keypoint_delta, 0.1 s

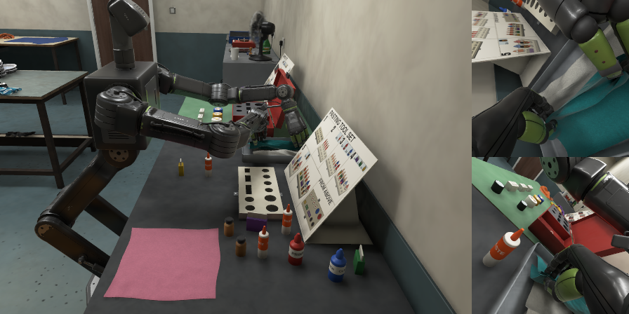R 96 571 1310, 15 96 25, -5 -25 97, 3, tips 15 43 122, 21 60 124, 4 61 125, -12 58 121, -28 60 109. L 274 571 1316, 33 91 26, -10 -24 97, 0, tips 16 -44 122, 21 -60 125, 4 -59 125, -12 -56 122, -27 -57 109. Base. Camera 620, 1 44 90, 100 -2 0

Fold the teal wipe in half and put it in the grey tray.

R500502490499499507499501498t501504499i500496499m500499499r500500500l500500500 L500502491500498506501500497t500495498i500504499m500502499r500500500l500500500 B500500500
